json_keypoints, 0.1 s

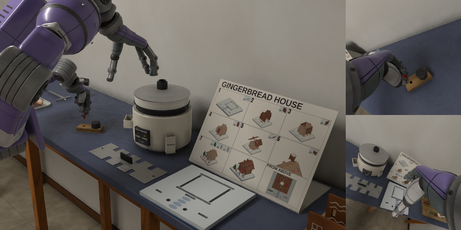R 406 -264 372, 0 0 -100, 100 0 0, 96, tips 15 -12 123, 21 106 124, 4 106 125, -13 107 122. L 491 250 79, 0 0 -100, -75 -66 0, 7, tips 15 -35 124, 23 -55 125, 6 -58 125, -10 -40 60. Base. Camera -124 -1178 678, 55 75 -37, 81 -59 1
{"right": {"points": [406.1, -264.0, 491.8, 348.1, -264.0, 371.8, 464.1, -264.0, 371.8], "thumb": [14.9, -12.0, 123.1], "index": [21.1, 105.6, 124.2], "middle": [3.9, 106.3, 125.3], "ring": [-12.6, 106.7, 121.6]}, "left": {"points": [491.3, 250.3, 198.6, 481.2, 241.6, 78.5, 501.3, 259.3, 78.6], "thumb": [14.8, -34.6, 124.0], "index": [23.3, -54.6, 125.2], "middle": [5.7, -58.2, 125.3], "ring": [-10.0, -40.5, 59.7]}, "base": [0.0, 0.0, 0.000]}

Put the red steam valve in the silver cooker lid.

{"right": {"points": [406.0, -264.2, 491.7, 348.0, -264.3, 371.7, 464.0, -264.2, 371.7]}, "left": {"points": [505.4, 228.6, 245.6, 497.0, 223.2, 125.6, 513.6, 234.3, 125.6], "thumb": [16.2, -47.3, 119.8], "index": [21.7, -47.6, 122.5], "middle": [5.5, -50.8, 122.2], "ring": [-10.0, -41.0, 57.5]}}
